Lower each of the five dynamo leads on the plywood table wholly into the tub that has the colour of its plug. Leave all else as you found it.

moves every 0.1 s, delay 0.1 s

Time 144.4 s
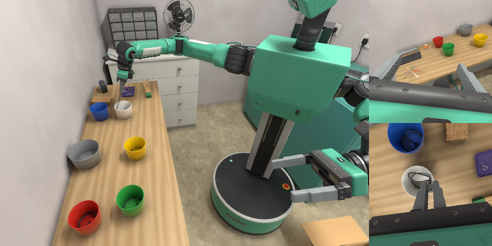C540 R417639480473596498493500600011e493604550 L552593315404527501511537592110e667646324

R487517489
hold
hold
hold
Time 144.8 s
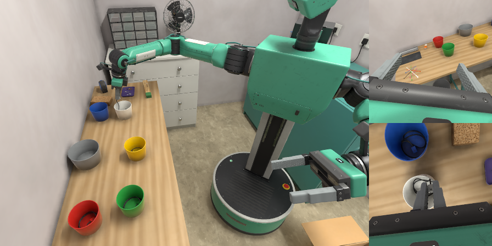C540 R412646476476597498493500600011e489601546 L552593314404527501512537592110e667646324

hold
hold
hold
R501498499
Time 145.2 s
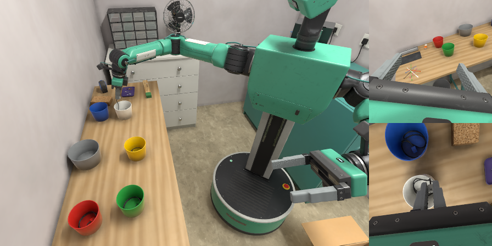C540 R412646476476597498493500600011e489601546 L552593314404527501512537592110e667646324

hold
hold
hold
R509505491500500499500
R516514482500500498500e495499494
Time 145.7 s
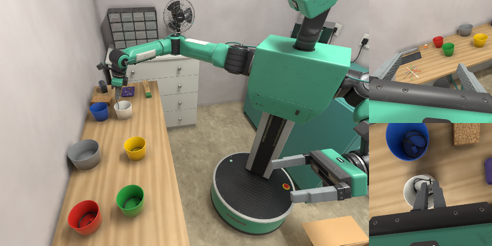C540 R412646476476597498493500600011e488601546 L552593314404527501511537592110e667646324

R516524482500500497500e494501492
R511531488500500497500
R507532494500500497500
R504528498500500497500
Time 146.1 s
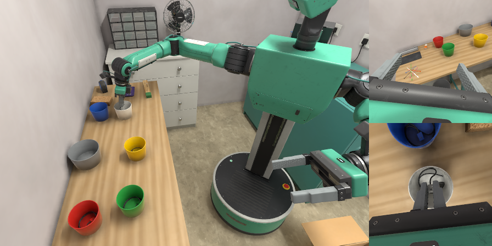C540 R417655469479598499493500600011e487601543 L552593314404527501511537592110e667646324

R502518499
R502510500
hold
hold
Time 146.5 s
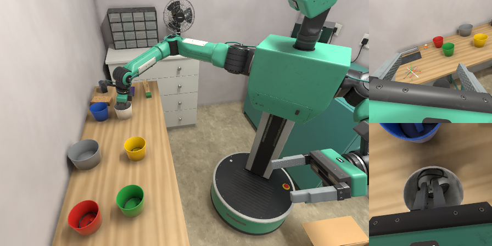C540 R418665468482598499493500600011e485600542 L552593314404527501512537592110e667646324

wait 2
R501499500
hold
R501499501500500500510
R501498501500500500508
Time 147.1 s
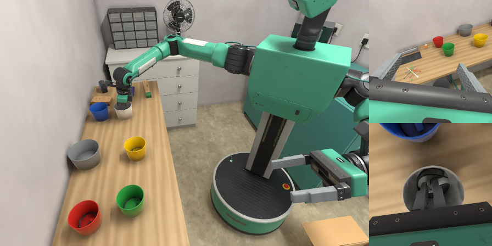C540 R418665468482598499493500600011e485600542 L552593314404527501511537592110e667646324

hold
hold
hold
hold
